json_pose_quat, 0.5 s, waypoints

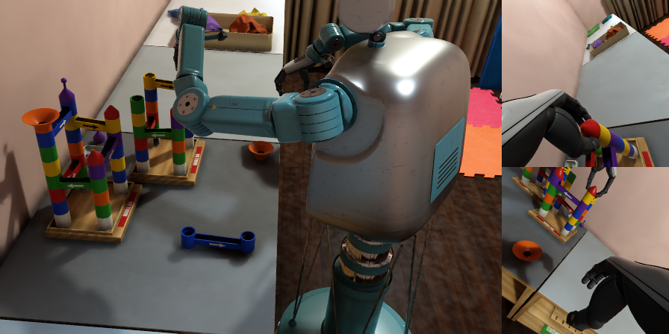R 459 -251 898, 0 0 -100, 87 50 0, 57, tips 15 11 124, 21 82 126, 4 83 126. L 634 65 1016, 0 0 -100, -91 42 0, 30, tips 13 -23 124, 21 -69 125, 4 -68 125. Base. Camera -381 1066 1663, 50 -66 -57, -78 -63 4
{"right": {"position": [0.459, -0.251, 0.898], "rotation": [0.000, 0.502, 0.865, 0.001], "gripper": 0.057, "thumb": [0.015, 0.011, 0.124], "index": [0.021, 0.082, 0.126], "middle": [0.004, 0.083, 0.126]}, "left": {"position": [0.634, 0.065, 1.016], "rotation": [0.000, -0.537, 0.844, -0.003], "gripper": 0.030, "thumb": [0.013, -0.023, 0.124], "index": [0.021, -0.069, 0.125], "middle": [0.004, -0.068, 0.125]}, "base": [0.000, 0.000, 0.000]}

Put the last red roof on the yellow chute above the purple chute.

{"right": {"position": [0.460, -0.251, 0.899], "thumb": [0.015, 0.010, 0.124]}, "left": {"position": [0.633, 0.065, 1.014], "rotation": [-0.002, -0.538, 0.843, 0.001], "gripper": 0.040, "thumb": [0.014, -0.016, 0.124], "index": [0.020, -0.076, 0.126], "middle": [0.003, -0.075, 0.125]}}
